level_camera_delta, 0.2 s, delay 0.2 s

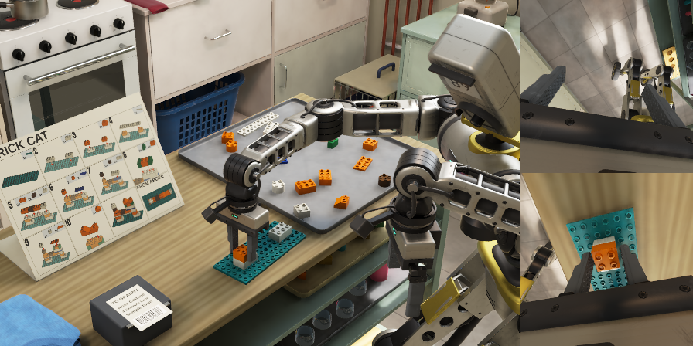R -37 1039 1366, 0 100 0, -78 0 62, 40. L 229 798 962, 0 100 0, -9 0 100, 110. Base. Camera 1081, 0 52 85, 100 0 0

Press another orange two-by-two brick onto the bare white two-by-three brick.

R500490500500500500500 L500500500 B500500500
